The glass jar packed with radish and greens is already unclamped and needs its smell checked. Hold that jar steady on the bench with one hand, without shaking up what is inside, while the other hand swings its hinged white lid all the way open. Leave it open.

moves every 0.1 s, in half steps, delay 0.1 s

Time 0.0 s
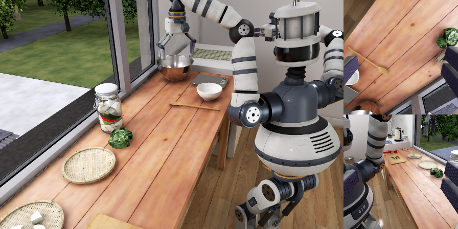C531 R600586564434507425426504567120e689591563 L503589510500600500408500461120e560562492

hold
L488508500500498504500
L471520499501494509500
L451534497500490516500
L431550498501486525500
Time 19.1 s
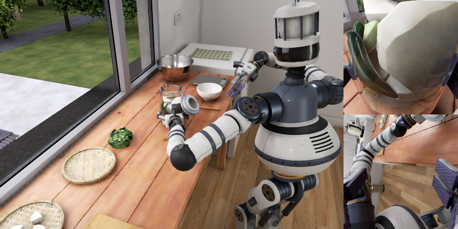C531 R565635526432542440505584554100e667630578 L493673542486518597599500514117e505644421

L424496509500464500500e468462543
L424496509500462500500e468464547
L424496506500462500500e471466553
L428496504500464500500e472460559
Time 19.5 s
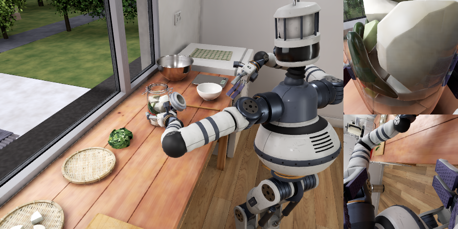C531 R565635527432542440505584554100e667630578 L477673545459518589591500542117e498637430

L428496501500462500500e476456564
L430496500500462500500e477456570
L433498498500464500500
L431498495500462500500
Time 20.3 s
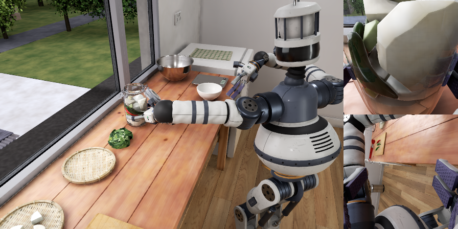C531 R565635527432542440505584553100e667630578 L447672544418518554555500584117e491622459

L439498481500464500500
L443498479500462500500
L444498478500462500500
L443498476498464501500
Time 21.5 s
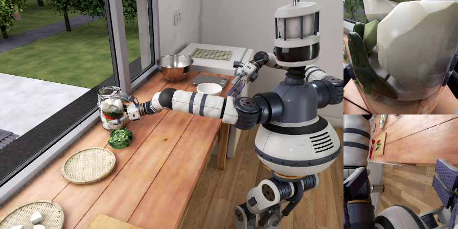C531 R565635527432542440505584553100e667630578 L419673534402518493493500600117e495624485

hold
hold
L496504498498500501510
hold
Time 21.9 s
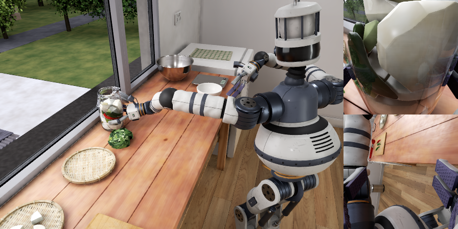C531 R566635527432542440505584553100e667631578 L419673534402518493493500600117e495624486

L506508499
L521514499
L543516502
L560510506
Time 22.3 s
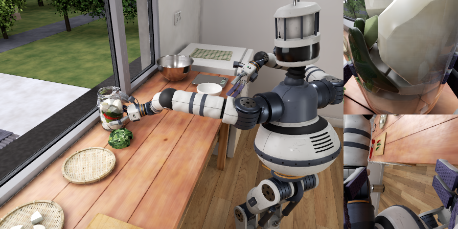C531 R565635527432542440505584553100e667631578 L420674534402518492492500600120e495625486

L574506507
L584500507
L584480507
L577458507
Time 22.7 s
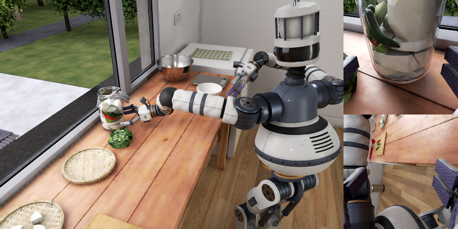C531 R565635527432542440505584553100e667631578 L436675535402518493493500600120e495623486

L557436505
L537424503
L520430502
L511448503
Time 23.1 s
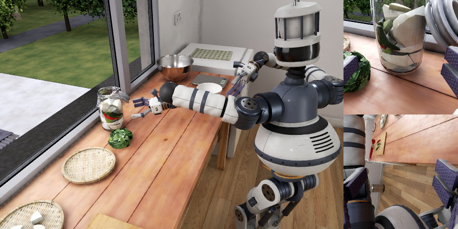C531 R566635526432542440505584553100e667631578 L448663536402518493493501600120e495616484

L504472502
hold
L500498500
hold
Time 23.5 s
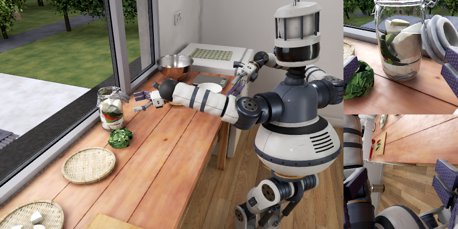C531 R566635527432542440505584553100e667631578 L449656536402518493493501600120e495613482

hold
hold
hold
hold
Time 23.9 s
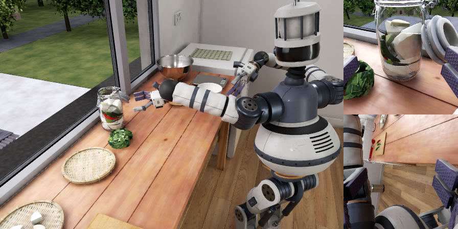C531 R566635526432542440505584553100e667631578 L450656536402518493493501600120e495613482

hold
hold
hold
hold
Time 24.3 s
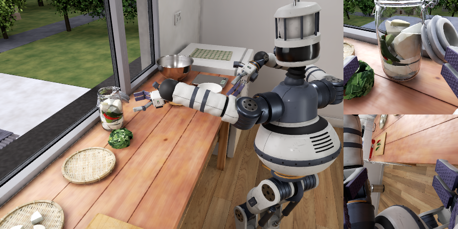C531 R566635527432542440505584553100e667631578 L450656536402518493493501600120e495613482

hold
hold
hold
hold
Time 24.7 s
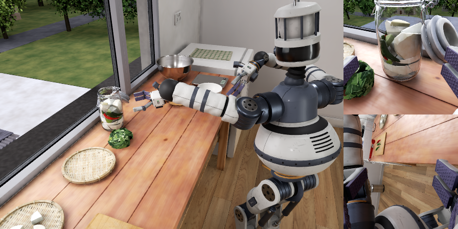C531 R566635527432542440505584553100e667631578 L450656536402518493493501600120e495613482

hold
hold
hold
hold
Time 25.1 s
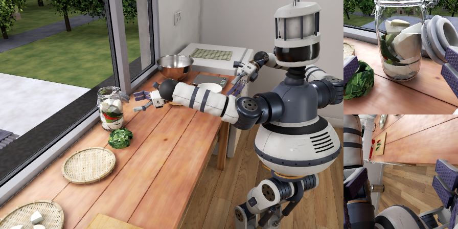C531 R566635526432542440505584553100e667631578 L450656536402518493493501600120e495613482

done
